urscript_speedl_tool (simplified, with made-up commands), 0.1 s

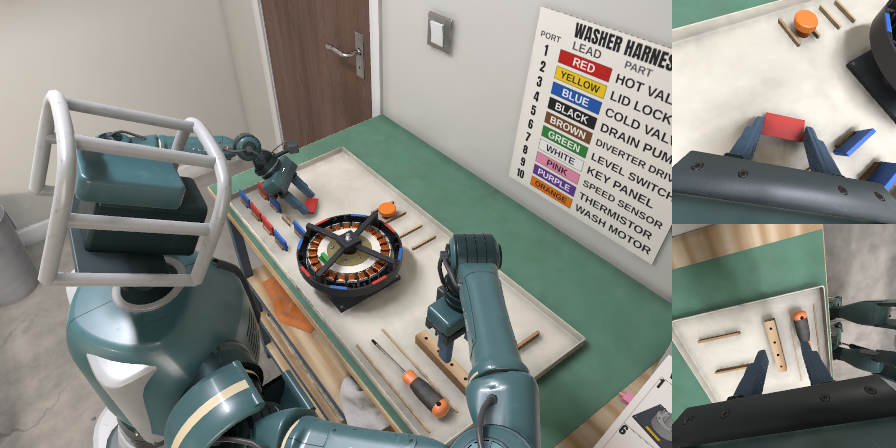R 146 721 487, -1 100 1, -83 0 -56, 46. L -139 849 1028, 61 78 -12, -19 0 -98, 55. Base. Camera 878, -5 67 74, 100 7 0

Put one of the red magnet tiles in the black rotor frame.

right: speedl(in_tool([0.000, 0.000, 0.000, 0.00, 0.00, 0.00]), a=5)
right: rq_move(149)
left: speedl(in_tool([0.017, -0.009, -0.010, 0.00, -0.59, 0.00]), a=5)
left: rq_move(151)
set_base([0.000, 0.000, 0.00])
